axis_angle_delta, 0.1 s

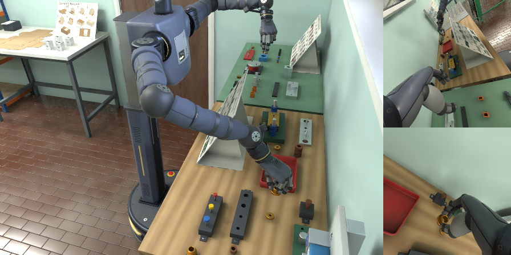R 589 -397 900, 0 -1 -100, 99 -11 0, 16, tips 14 29 124, 24 61 126, 6 60 125, -10 42 56, -22 42 51. L 418 399 1094, 0 0 -100, -33 94 0, 57, tips 15 -11 124, 24 -82 125, 6 -83 126, -10 -40 66, -21 -40 59. Base. Camera 582 -1195 1672, -28 78 -56, 95 32 -4

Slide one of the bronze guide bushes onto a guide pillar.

right position: -0.6 5.2 0.7; rotation: 0.03 0.06 1.00 7.5; gripper: 0.2; thumb: 0.2 1.1 -0.3; index: -0.2 -0.8 -0.2; middle: 0.0 -0.3 -0.1; ring: 0.0 0.0 0.0; little: 0.1 -0.1 0.0
left position: 0.0 0.0 0.0; gripper: 5.6; thumb: 0.0 0.0 0.0; index: 0.0 0.0 0.0; middle: 0.0 0.0 0.0; ring: 0.0 0.0 0.0; little: 0.0 0.0 0.0
base: 0.0 0.0 0.0
